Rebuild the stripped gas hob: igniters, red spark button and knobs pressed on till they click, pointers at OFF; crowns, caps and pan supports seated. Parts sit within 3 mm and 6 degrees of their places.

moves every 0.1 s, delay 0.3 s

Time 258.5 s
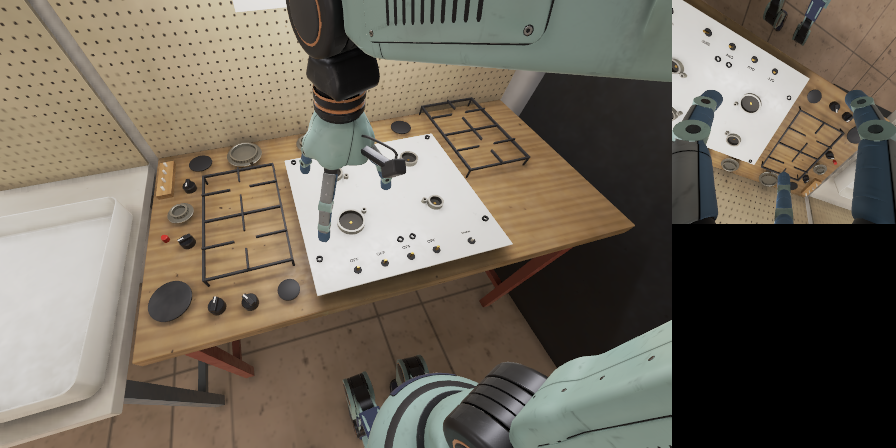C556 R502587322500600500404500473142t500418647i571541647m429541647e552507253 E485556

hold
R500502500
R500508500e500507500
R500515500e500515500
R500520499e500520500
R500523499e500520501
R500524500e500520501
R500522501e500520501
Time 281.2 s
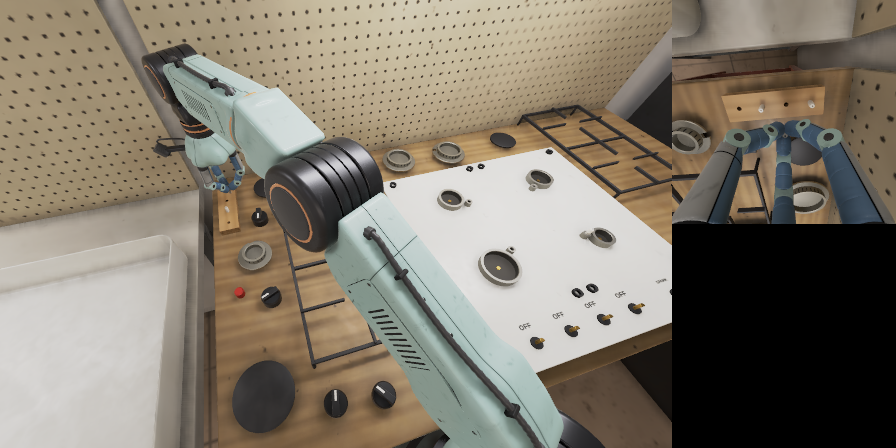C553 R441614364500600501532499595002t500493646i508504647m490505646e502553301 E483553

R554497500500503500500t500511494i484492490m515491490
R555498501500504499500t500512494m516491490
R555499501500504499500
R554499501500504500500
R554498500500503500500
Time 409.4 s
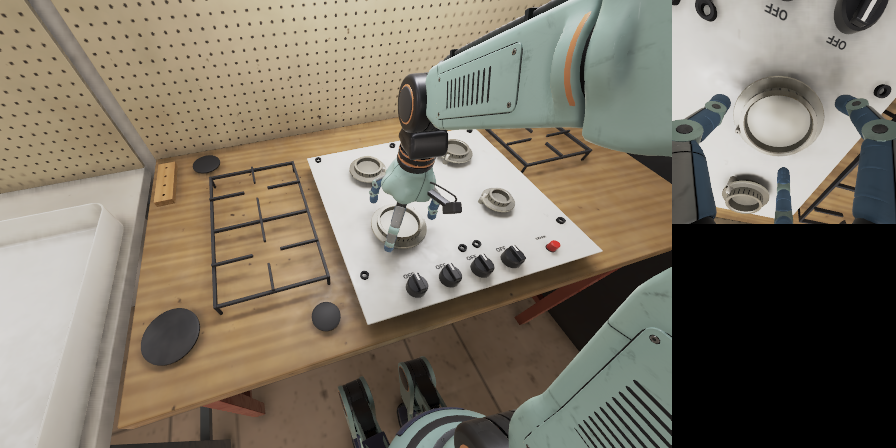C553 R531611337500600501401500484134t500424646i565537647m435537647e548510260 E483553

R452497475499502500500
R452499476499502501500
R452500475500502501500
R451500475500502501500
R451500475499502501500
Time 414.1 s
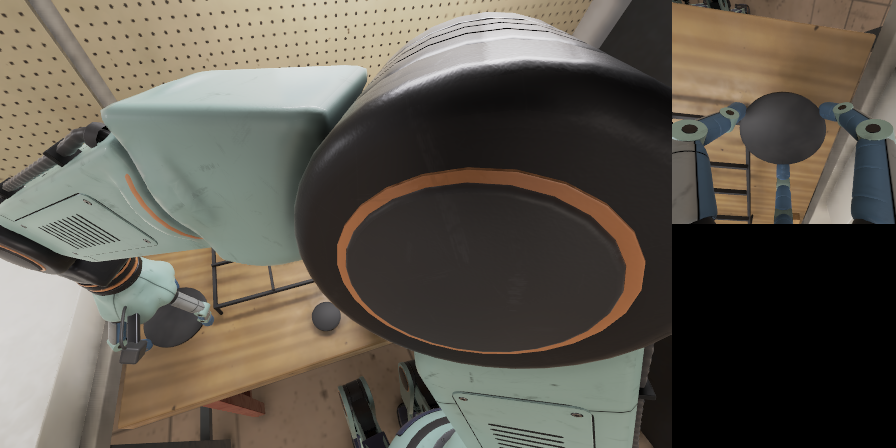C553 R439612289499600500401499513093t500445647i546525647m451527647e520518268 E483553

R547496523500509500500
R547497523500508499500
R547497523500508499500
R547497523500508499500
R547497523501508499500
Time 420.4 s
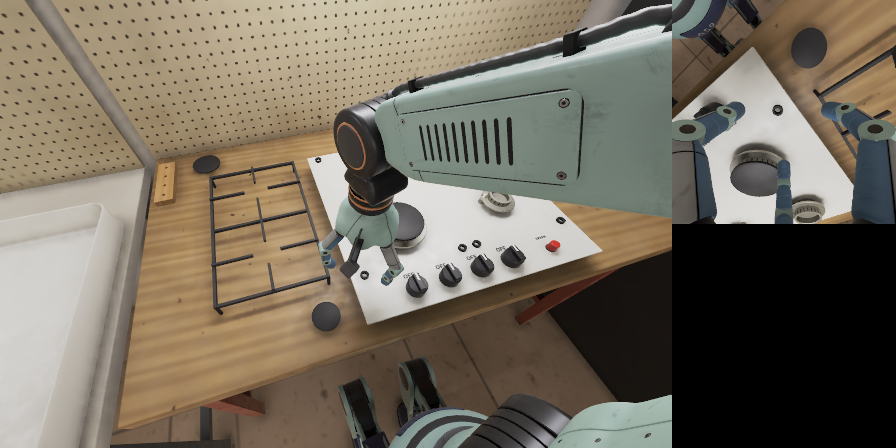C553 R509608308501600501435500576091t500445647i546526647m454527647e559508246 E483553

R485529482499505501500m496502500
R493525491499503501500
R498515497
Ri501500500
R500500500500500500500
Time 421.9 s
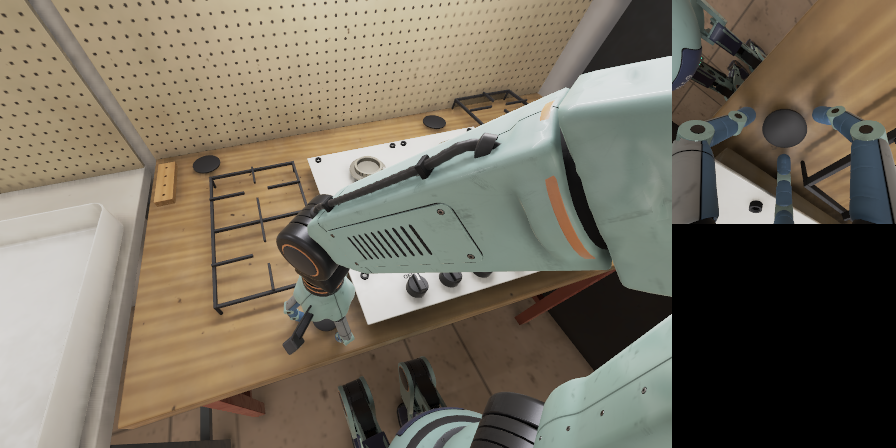C553 R497630293500600500443500582068t500458647i536521647m463521647e550509257 E483553

Rt500503499i495497499m504498499
Rt500508496i488493495m512493495
Rt500513494i481489491m519489491
Rt500516494i480488491m521488491
R500499499m520489492
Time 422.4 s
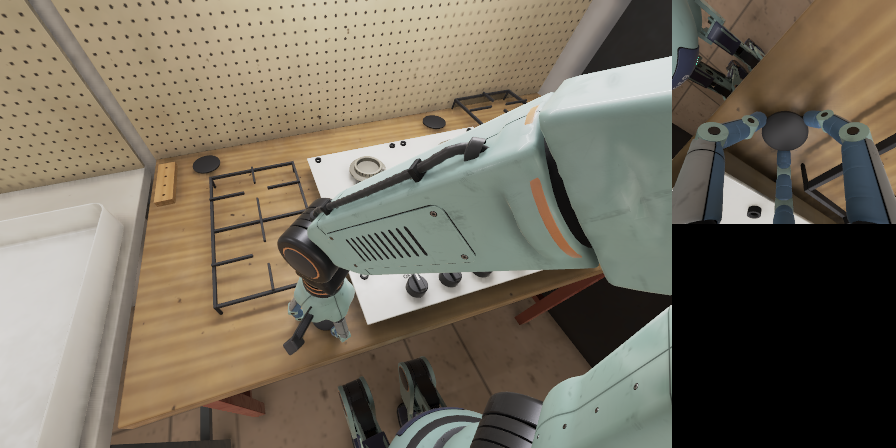C553 R496630293500600500443500582050t500468647i529517647m470517647e550509257 E483553

R500494500i481489492
R501486501
R503474503500497500500
R507465507500494500500
R515463515500492500500
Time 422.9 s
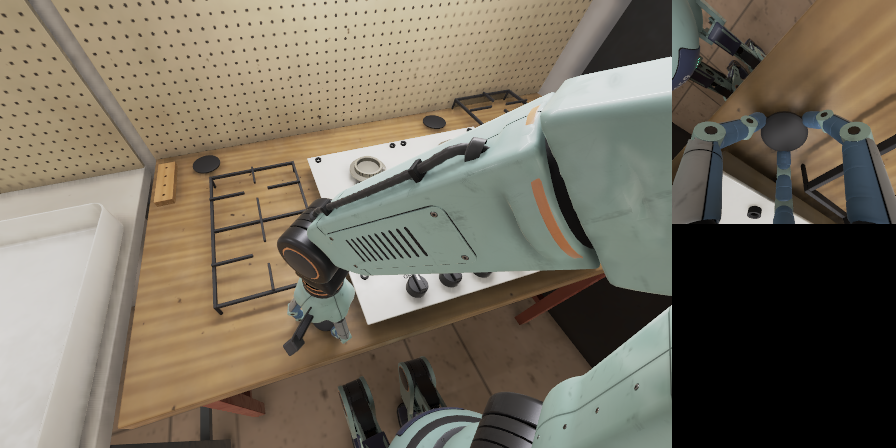C553 R497628293500600500443500582049t500469646i528516647m471516646e552509256 E483553

R524466523500491500500
R530474530500491500500
R534483533500491499500
R537491535500491499500
R539496536501491499500
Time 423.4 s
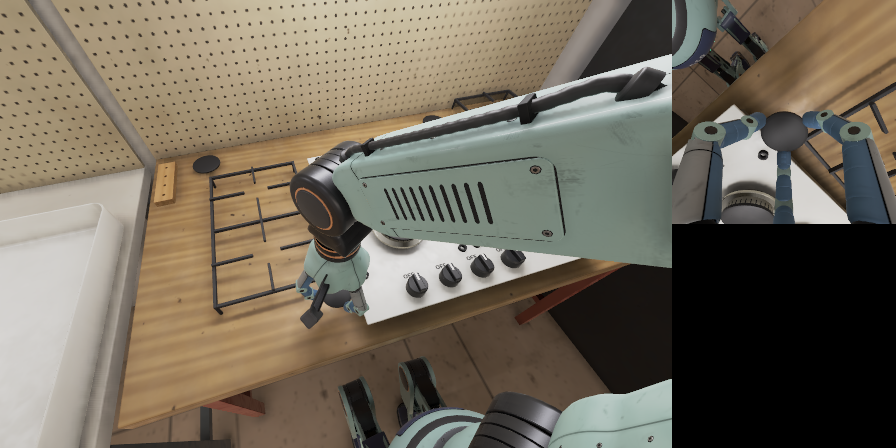C553 R507610303499600500432500573049t500469646i528516647m471516646e559508246 E483553

R540498535501491499500
R541499534501491499500
R542500532501491499500
R543500531501491499500
R544500530500490499500
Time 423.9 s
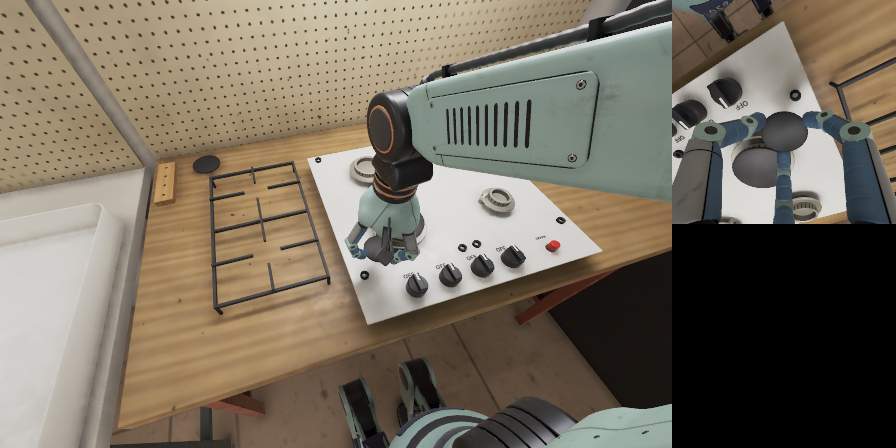C553 R527607322499600499421500561049t500469646i528516647m471516646e552507247 E483553

R545500529500490499500i480490492
R546500527501491499500
R547500526501491499500
R547500524501491499500
R548500523500491499500
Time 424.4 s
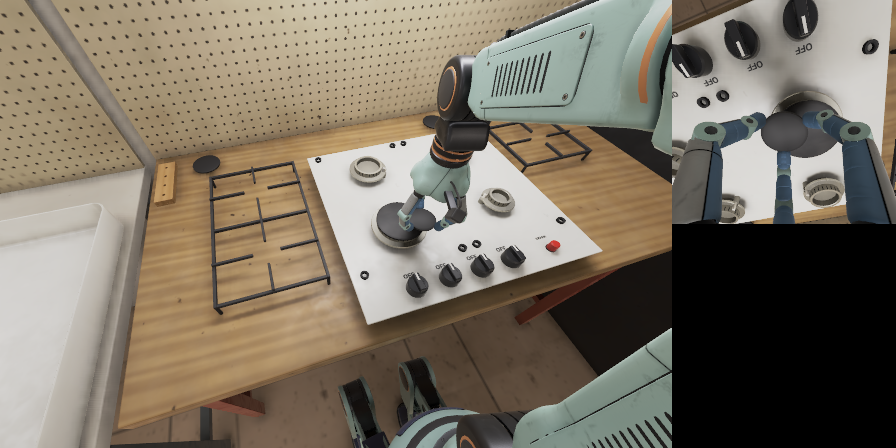C553 R551606337499600499411499546049t500469646i528516647m471516646e548509258 E483553

R549500522500491499500
R550501522501491499500
R549500520501491499500
R547500518500491499500
R538500515500493499500
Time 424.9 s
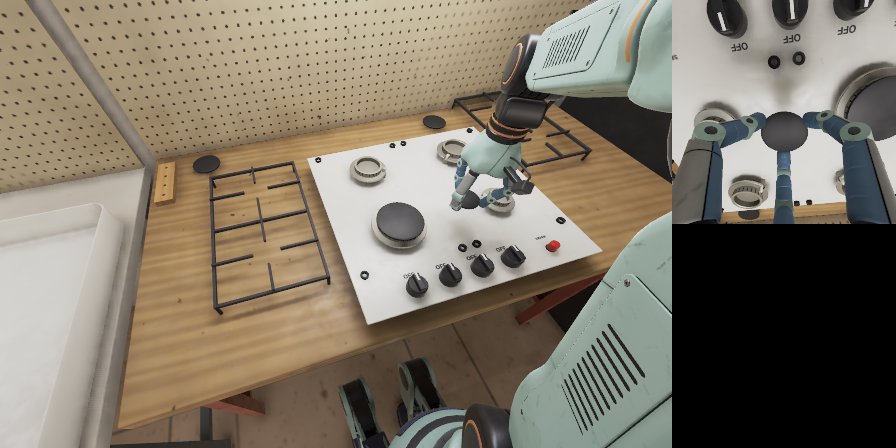C553 R574606349499600499405499531048t500469646i528516647m471516646e552513272 E483553

R528501511501495499500
R515500505
hold
hold
hold
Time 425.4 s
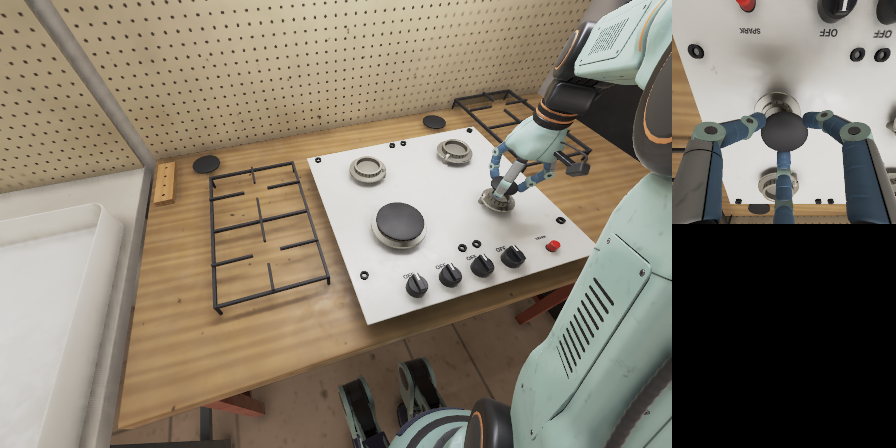C553 R594606357499600500402499519048t500469646i528516647m471516646e559517281 E483553

R500509501499500499500
R500517501
R500516500
R500511499
R500508500
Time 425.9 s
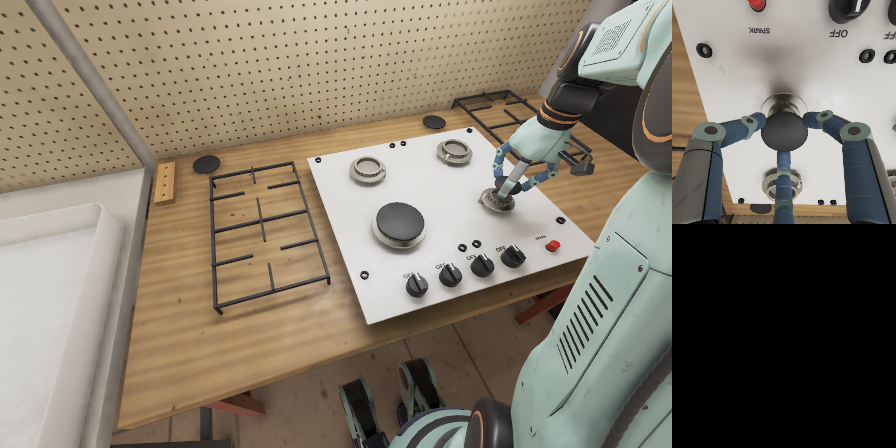C553 R595609357500600499402500519048t500469646i528516647m471516646e560518283 E483553

R500507500
R500505500
hold
hold
R500500500t500508498i490495497m510494497
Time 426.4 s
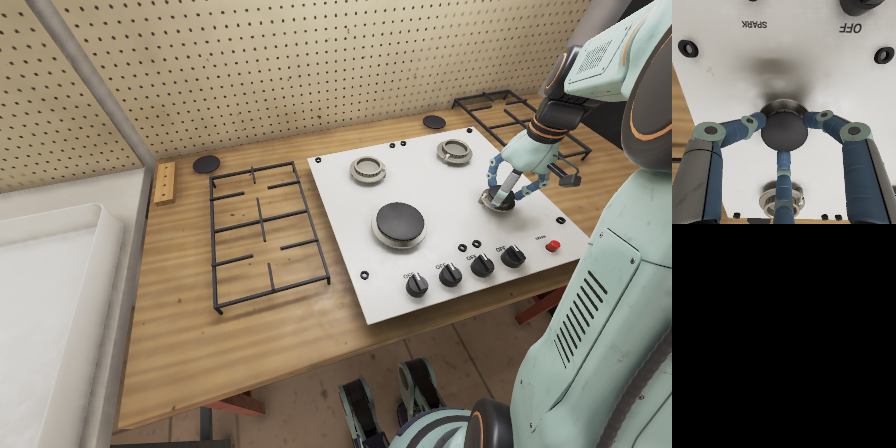C553 R595614357500600499402501519048t500469646i528516647m471516646e560519284 E483553

Rt500499500i499500500m501500500
R500499500t500498500i502501500m498501500
Rt500496500i503502500m497502500
R500498500t500490500i509505500m492505500
R499495500t500478500i519511500m481511500
R495488501500501500500t500471500i525514500m476514500
R488483502500503500500
R473483504500506500500
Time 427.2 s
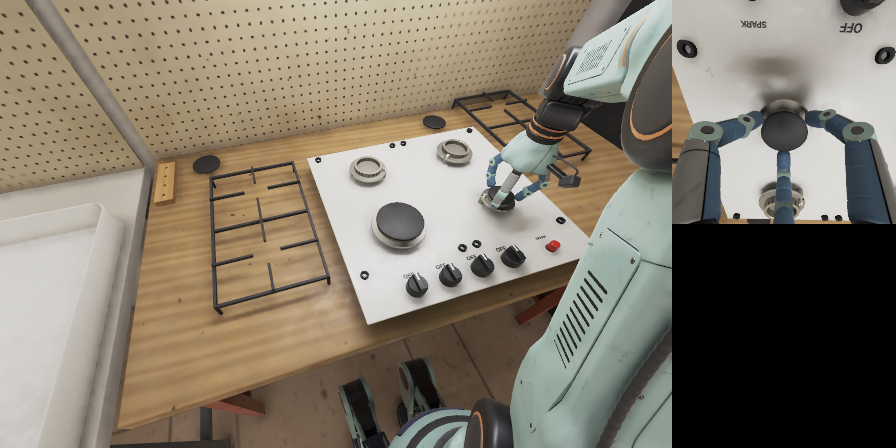C553 R594613357500600499402501519071t500457647i537522647m462522647e560518283 E483553

R458487507500510500500
R450492508500512500500
R448496509500512500500
R448499508500511501500
R448500509500511501500
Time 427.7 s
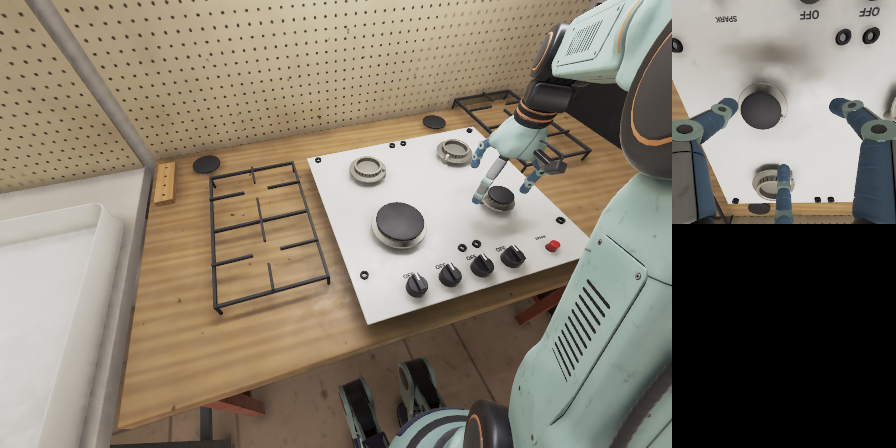C553 R581606359501600500405501530114t500435647i556532647m443532647e554516280 E483553

R448500509500512501500
R448500508500512501500
R448500508500512501500
R448500509500512501500
R449500509500512501500
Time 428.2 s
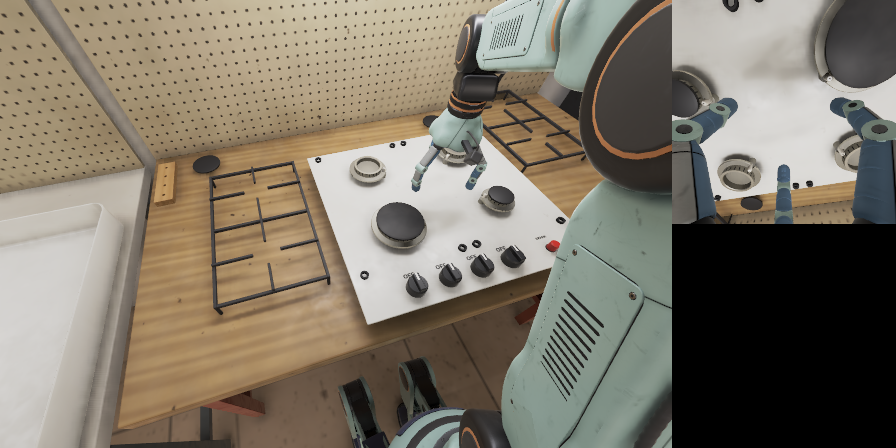C553 R549605364501600499415501552114t500435647i557532647m443532647e548517281 E483553

R449500508500512501500
R448500508501512501500
R448501509501511501500
R448500509500511501500
R448500509500512501500
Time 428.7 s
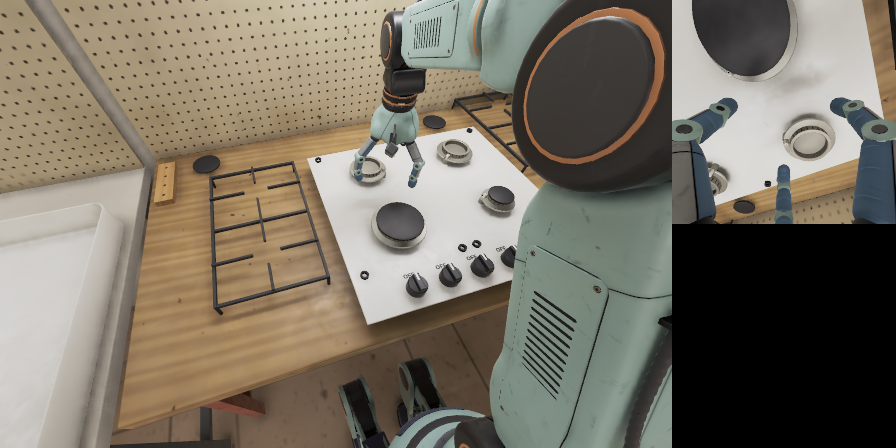C553 R523605368501600499427501569114t500435647i557533647m443532647e541521286 E483553

R448500509500512501500
R448501509500512501500
R448501509500512500500
R448501509501512500500
R448502508501512501500
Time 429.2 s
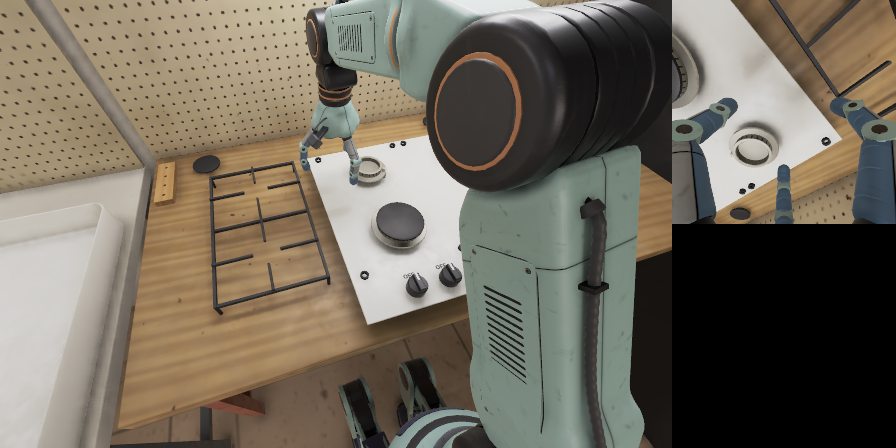C553 R492605373500600499446501584114t500435647i557533647m443532647e530530296 E483553

R448504508500511501500
R450510509500511501500
R454516509500511501500
R468519506500509501500
R482520503501506500500
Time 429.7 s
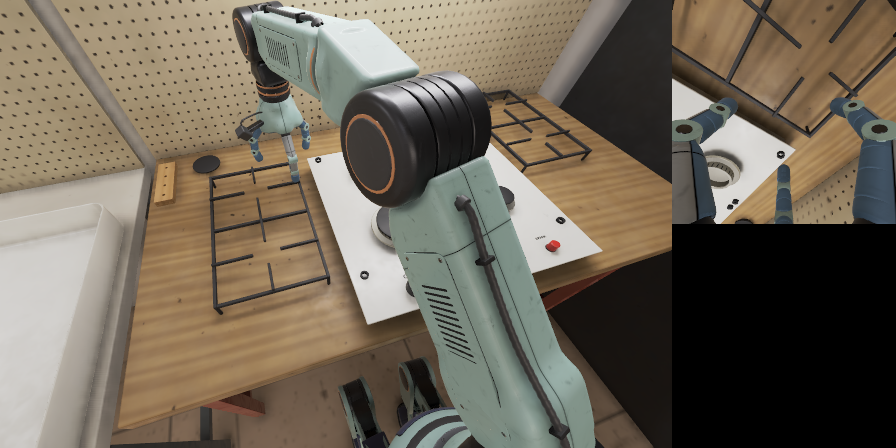C553 R464607377501600500466501594114t500435647i557533647m443532647e513548306 E483553

R493512501501503500500
hold
R500500501
hold
hold
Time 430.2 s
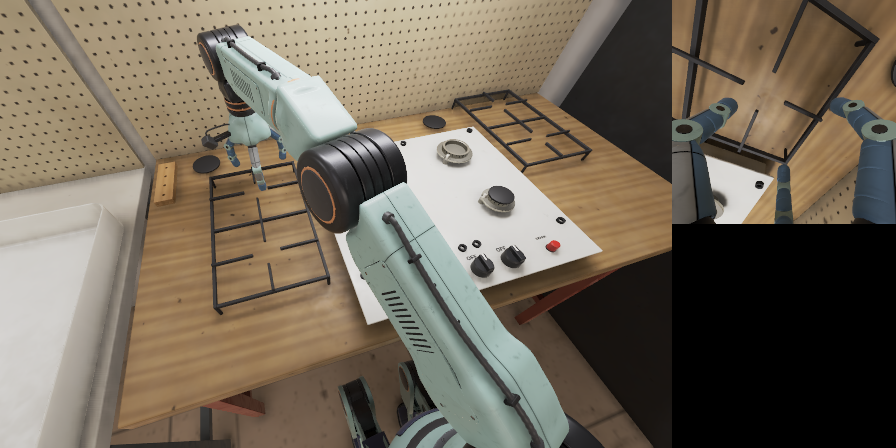C553 R454615378501600500476500597114t500435647i557533647m443532647e506560309 E483553

B501501500
B504504500
B509509500
B516516501
B522523501
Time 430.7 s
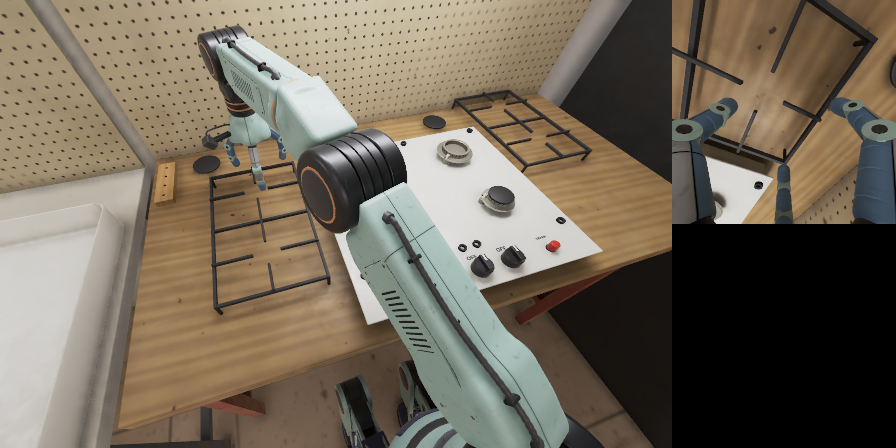C553 R454614378500600500476500597114t500435647i557533647m443532647e506560309 E483553

B527528501
R499501500 B531531501
B533533502
B534534502
B533533501
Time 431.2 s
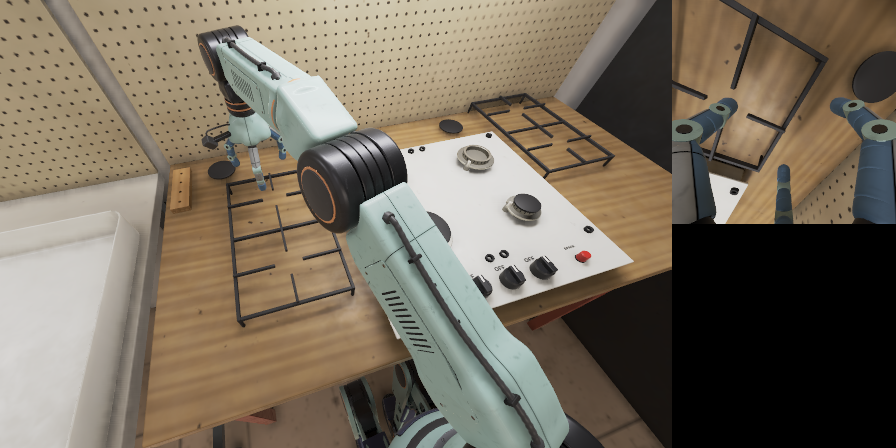C553 R454615378500600500476500597114t500435647i557533647m443532647e506560309 E483553

B530531501
B527527501
B523523501
B517518501
B510511501
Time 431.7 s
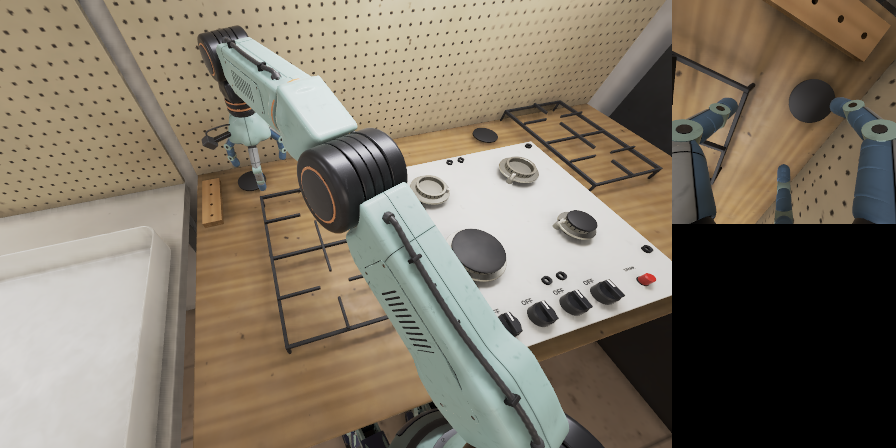C553 R454615378500600500476500597114t500435647i557533647m443532647e507560309 E483553

B504504500
hold
hold
hold
hold
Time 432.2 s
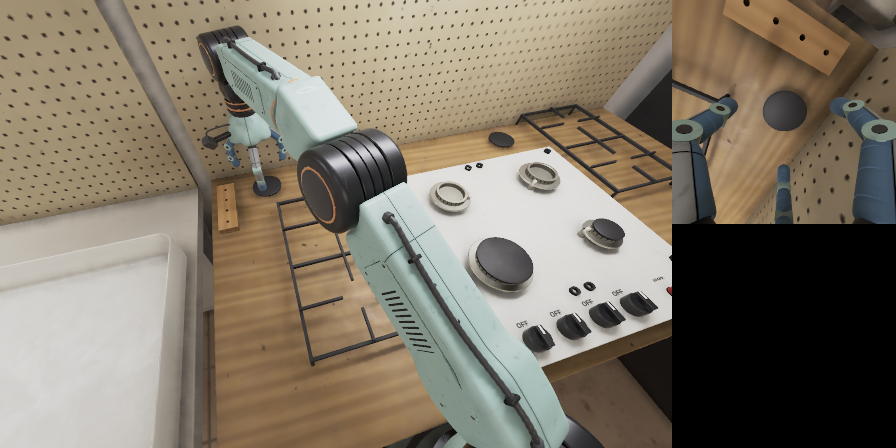C553 R454615378500600500476500597114t500435647i557533647m443532647e506560309 E483553

hold
R500512501t500509500i496498500m505498500
R500525502t500515500i490495500m510495500
R500532503i490495500m510494500
R500532502t500506500i490494500m510494500
R500524501t500502500i490494500m510494500
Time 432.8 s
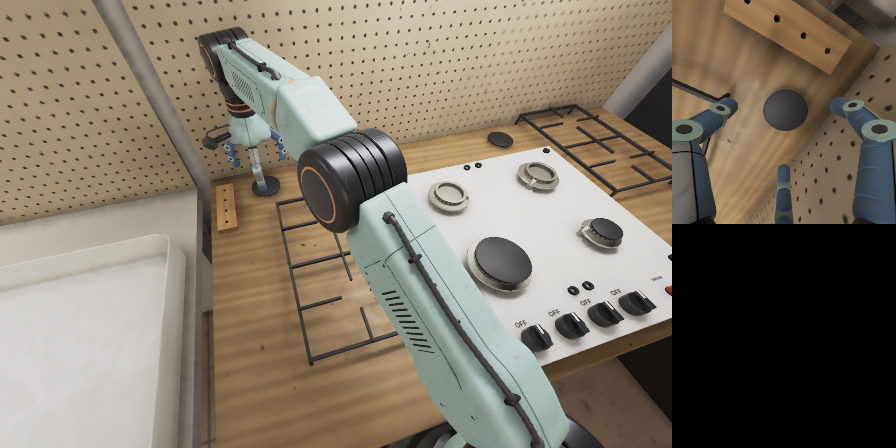C553 R454618379500600500476500597109t500439647i555532647m445532647e506560309 E483553

R500514501t500501500i490494500m510494500
R500506500t500504500i490494500m510494500
R500502500t500508500i490494500m510494500
Rt500511500i490494500m500501500
Rt500512500i500500499m498501500
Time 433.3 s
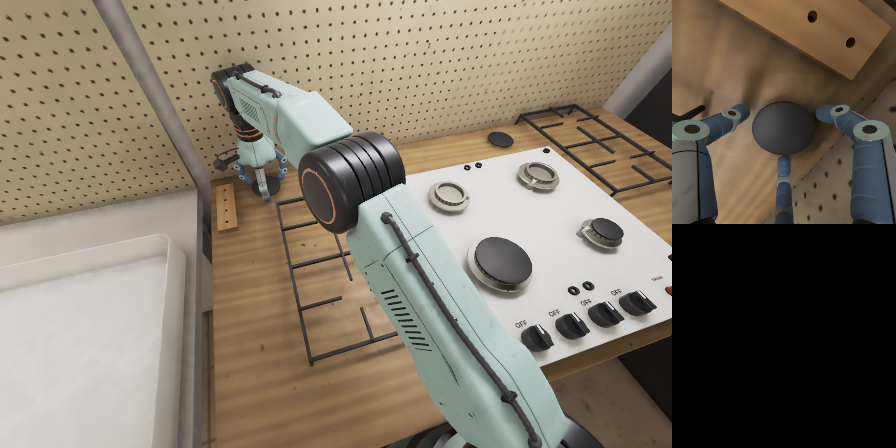C553 R454631379500600500476500597077t500450647i539522647m462522647e506561310 E483553

Rt500504499i492496498m509495498
Rt500508498i485491495m519488495
R500500500t500512496i477486492m526485491
R500494499t500514496i478488493m524487492
R500485498t500515497m522489493
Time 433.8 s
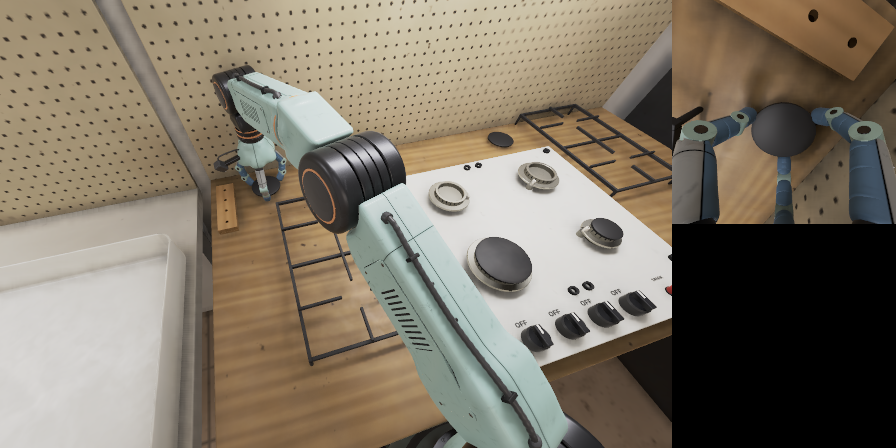C553 R454631379500600500476500597070t500456647i536521647m463521647e506561310 E483553

R503472494500501500500i478490494
R507463488
R513463476500501500500
R518467465500502500500
R522475458500502500500
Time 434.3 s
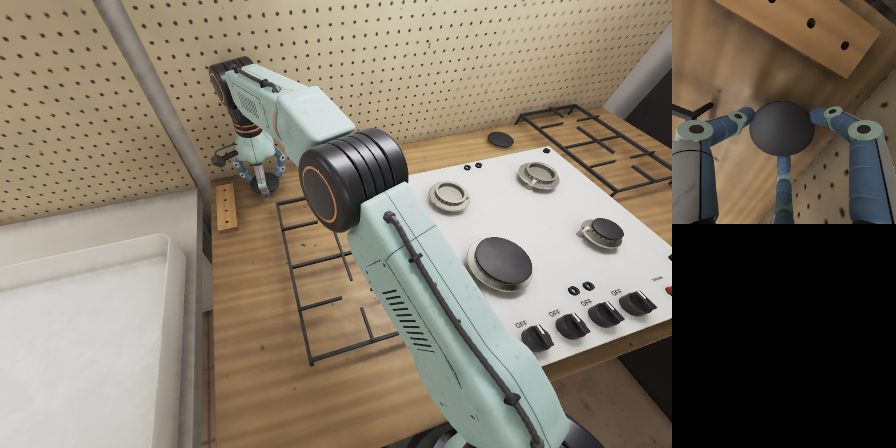C553 R455622377500600500476500597068t500455646i536520646m464520646e508555307 E483553

R525483455500502500500
R526490453499502500500
R526493452499502500500
R525494452499502499500
R524494454499502499500
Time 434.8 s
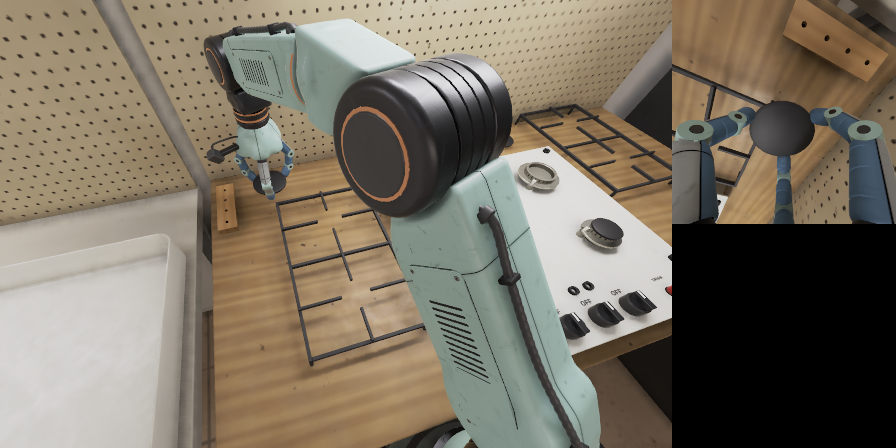C553 R466609357500600501480499598068t500455646i536520646m464520646e523528289 E483553

R521496462
R515497473499501500500
R507499486i478491494
R502499496
hold
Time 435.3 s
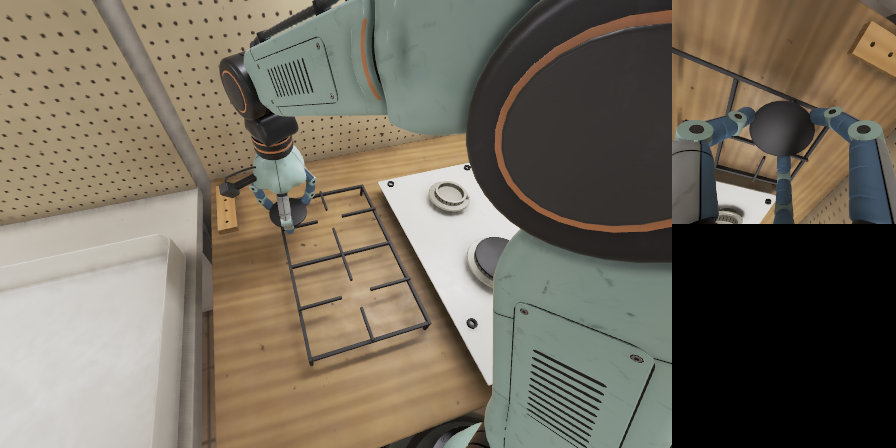C553 R479606335500600501482499598068t500455646i536520646m464520646e536515273 E483553

hold
R500500500
hold
R500500499
R501499499
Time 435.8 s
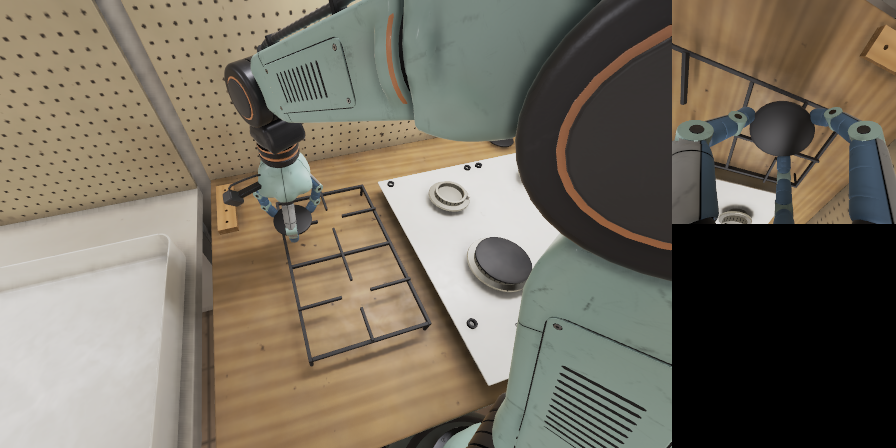C553 R480606332500600500483500599068t500455646i535520646m464520646e536515272 E483553

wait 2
R500500500
hold
B500499500
B500497500
B500493500
B500489500
B500486500
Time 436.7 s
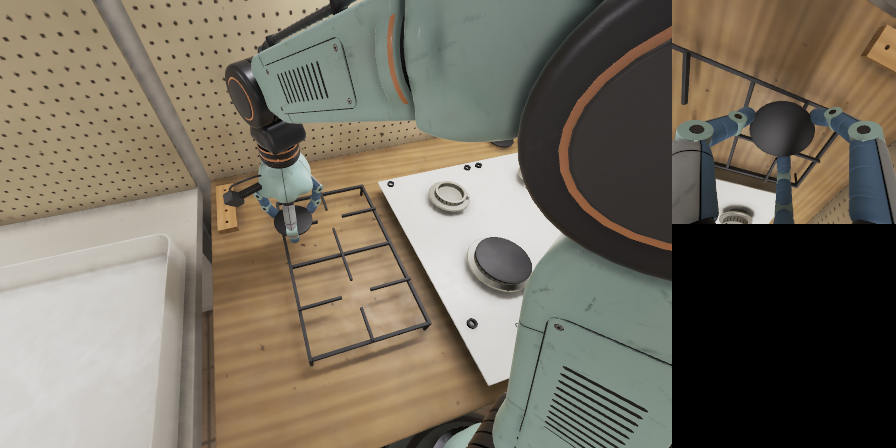C553 R480606332500600500483500599068t500455646i535520646m464520646e537515272 E483553

B500483500
Ri477491494m522490494 B500480500
B500477500
B500474499
B499471499
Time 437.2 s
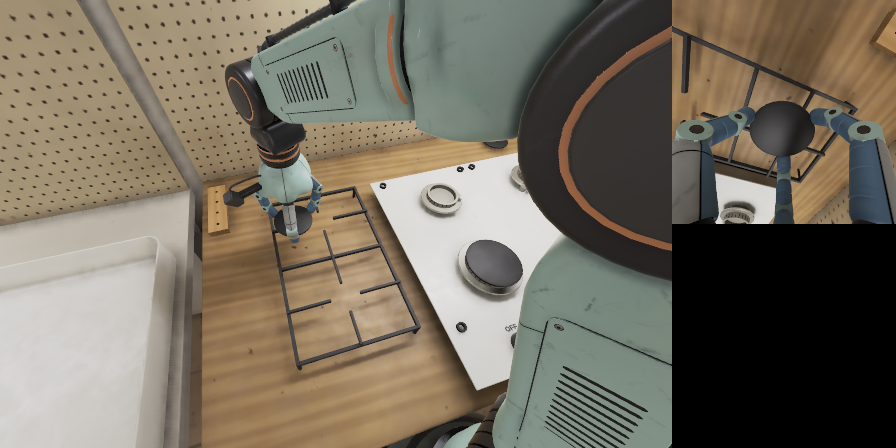C553 R480606332500600500483500599068t500455646i535521646m464520646e538515272 E483553

B499468500
B500467500
B500465500
B500464500
B500463500
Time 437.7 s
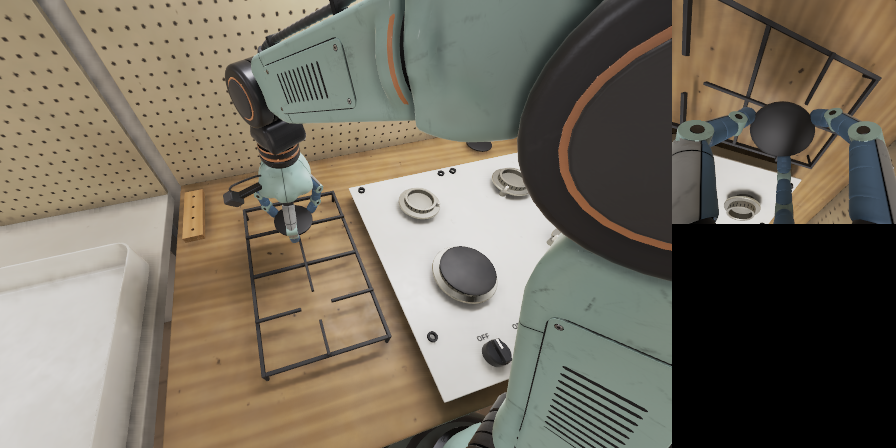C553 R480606332500600500483500599068t500456646i535521646m464521647e536515272 E483553

B500462499
B500461499
B500461500
B500461500
B500462499
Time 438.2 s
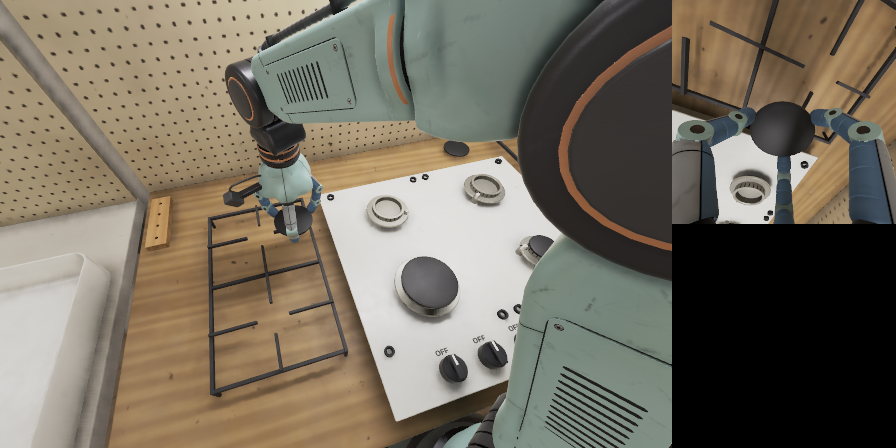C553 R480606332500600500483500599068t500456646i535521646m464521647e539515272 E483553

B500462499
B500464500
B500465500
B500468500
Rm523490493 B500469500
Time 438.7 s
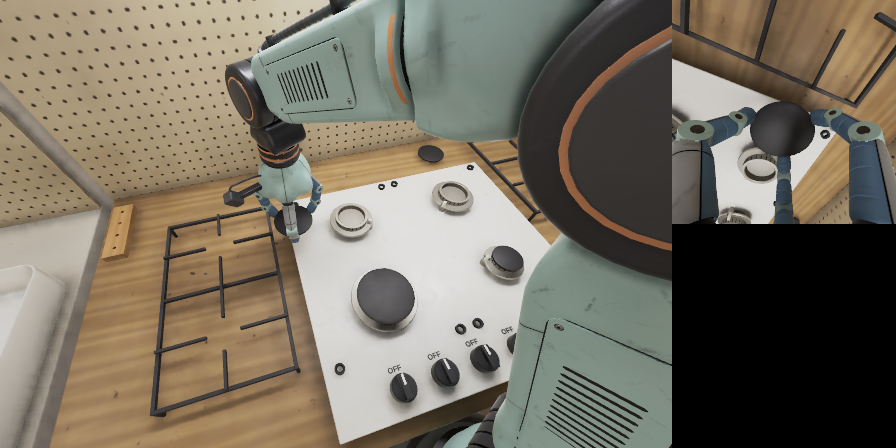C553 R480606332500600500483500599068t500456646i535521646m464521647e538515272 E483553

B500472500
B500474499
B500477499
B500480500
B500483500
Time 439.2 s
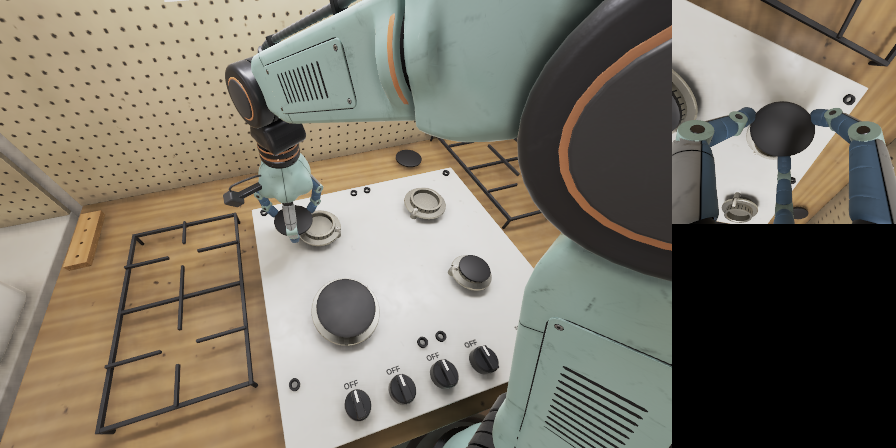C553 R480606332500600500483500599068t500456646i535521646m464521647e537515272 E483553

B500486500
B500489500
B500493500
hold
hold
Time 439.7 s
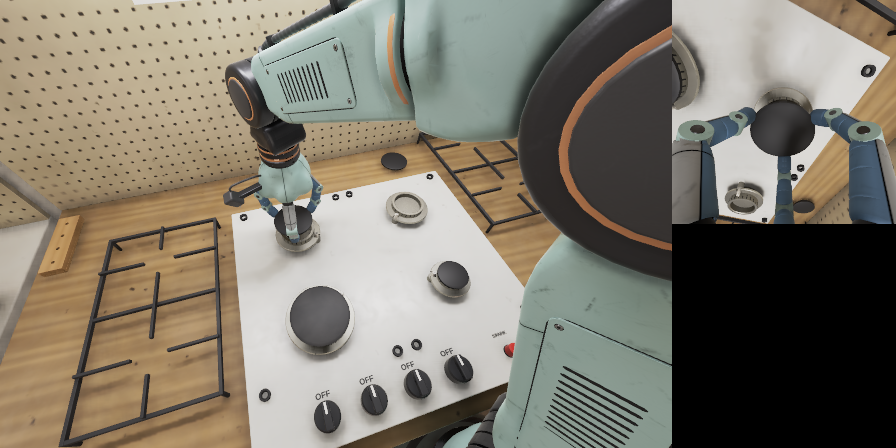C553 R480606332500600500483500599068t500456646i535521646m464521647e536515272 E483553

R496508500
R494515501
R495515501
R498510500
R500508500501500500500
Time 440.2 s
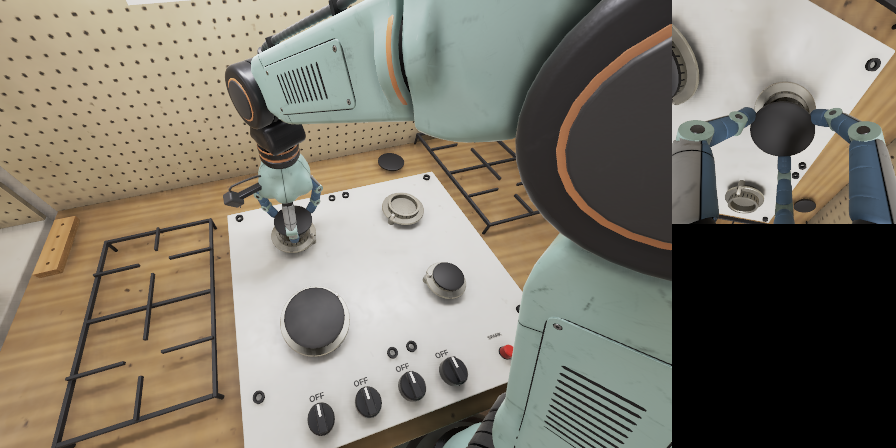C553 R479609332500600500483500599068t500456646i535521646m464521647e535516273 E483553

R500507500
R500504500
hold
hold
Rt500507499i488495498m512495498
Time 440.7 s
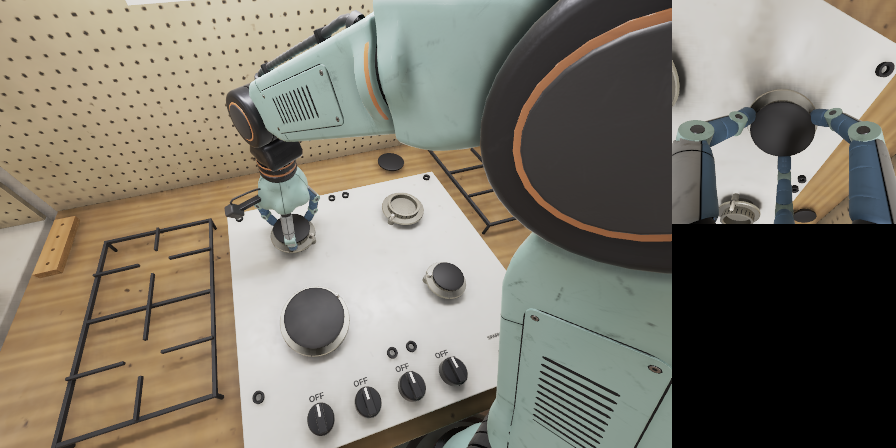C553 R478614332500600501483499599068t500456646i535521646m464521647e534516274 E483553

Rt500499500i499500500m500500501
R500499500t500498500i502501500m498501500
R500499500t500496500i503502500m497502500
R500498500t500490500i510506500m491505499
R501495501t500479500i521511499m480511499
R504488505t500483500i518509500m483509500
R509482511t500490500
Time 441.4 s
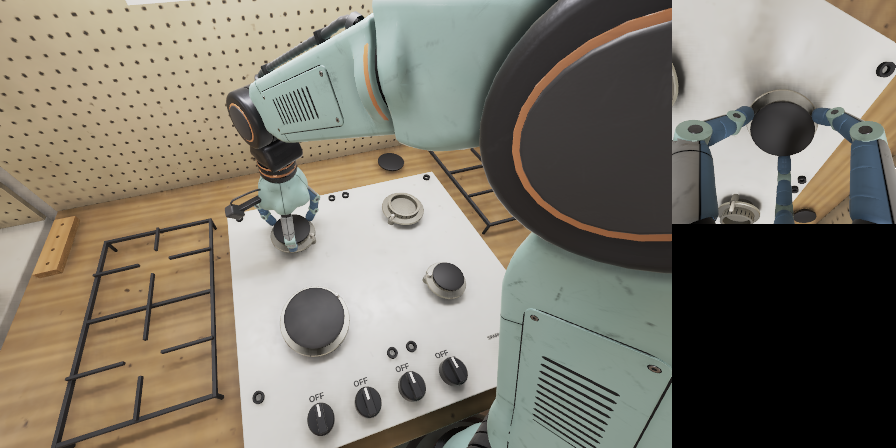C553 R478613332500600501483499599078t500451646i539524647m460524647e534516274 E483553

R519483523
R529488534
R534493541
R536496543
R535499542
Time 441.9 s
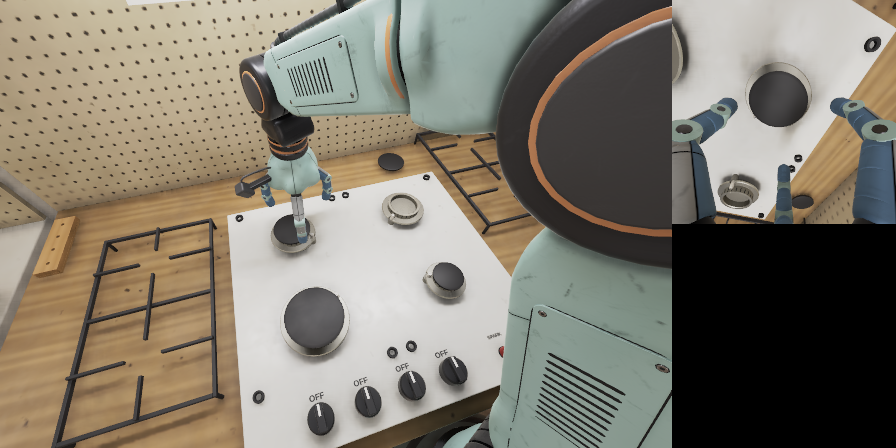C553 R486606342500600501483499599115t500434647i557533647m443532647e536516275 E483553

R535500541
R536500542
R536500542
R535501542
R535501542
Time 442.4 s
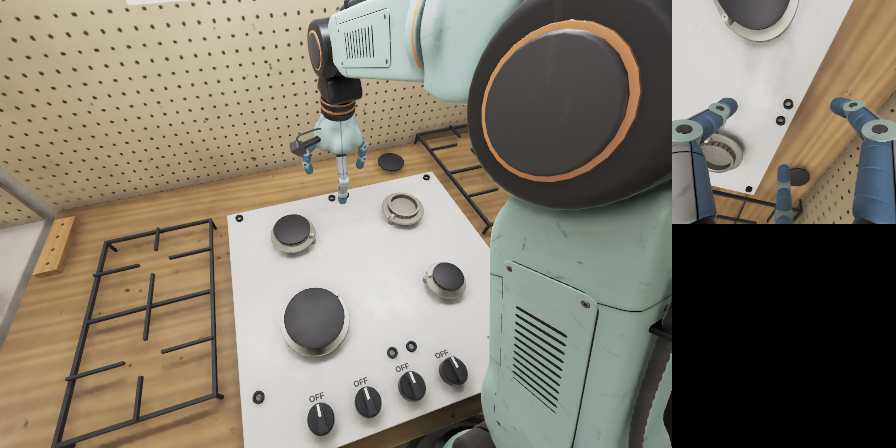C553 R506605365500600500483500599115t500434647i557533647m443533647e537521286 E483553

R535501542
R535502542
R535507542
R534514540500500500500
R530525535
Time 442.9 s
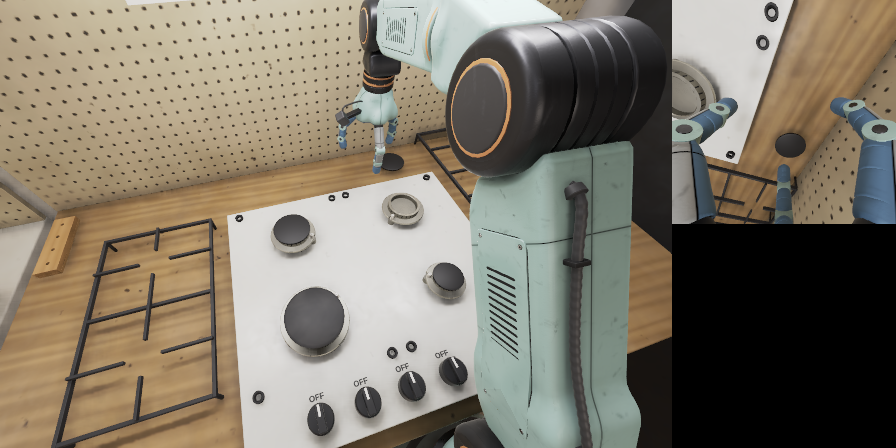C553 R527606390500600500483500599115t500434647i557533647m443533647e541533303 E483553

R524534528
R514534517
R505528507
R501516502
hold
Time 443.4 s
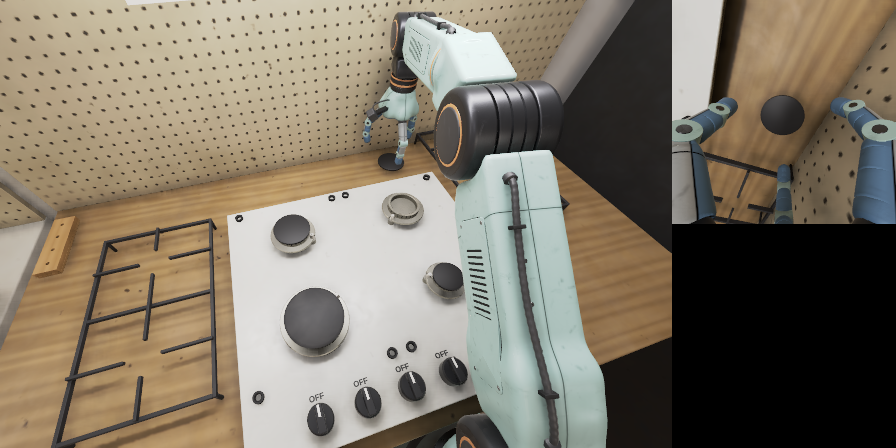C553 R539619405500600499483501599115t500434647i557533647m443533647e546551318 E483553

R500501500
hold
R500501500t500509500i496498500m504498500
R501507499t500515500i490494500m509495500
R502514498t500513500m510495500
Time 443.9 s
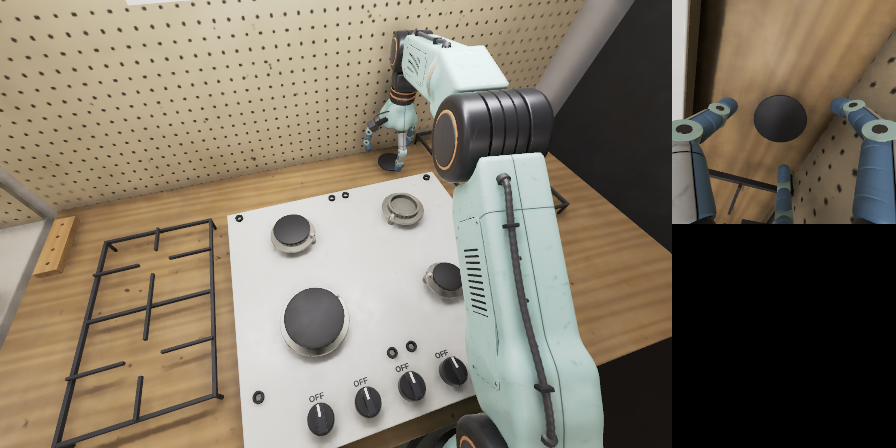C553 R539623405500600500483500599115t500434647i557533647m443533647e546552319 E483553

R502516498t500506500i490494500m510495500
R501514499t500502500i490494500m510494500
R500509499t500502500i490494500m510494500
R500505500t500504500i490494500m510494500
R500502500t500507500i489494500m510494500
